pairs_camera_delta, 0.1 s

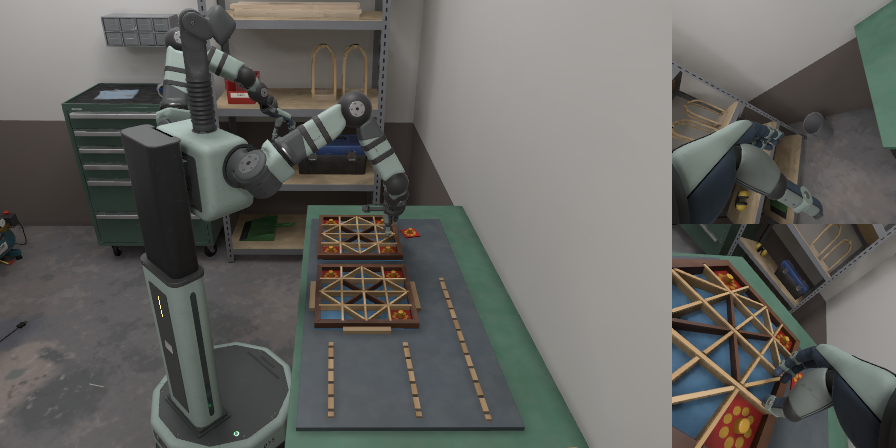R 164 21 1540, -1 87 49, 10 -49 87, 26, tips 13 20 104, 20 58 106, 5 59 106, -8 34 55. L -192 -327 1790, -1 88 48, -70 34 -63, 81, tips 13 10 103, 18 -89 104, 3 -89 105, -11 -90 102. Base. Camera 834, 1 -88 -48

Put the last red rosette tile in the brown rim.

R: position x=+33 y=-16 z=+29 rotation rx=-0.1 ry=+8.3 rz=+4.7 grip=+1 thumb thumb_x=+0 thumb_y=+0 thumb_z=+0 index index_x=-1 index_y=+1 index_z=+0 middle middle_x=+0 middle_y=+1 middle_z=+0 ring ring_x=+0 ring_y=+0 ring_z=-1 | L: position x=+0 y=+0 z=+0 rotation rx=-0.1 ry=+0.0 rz=+0.0
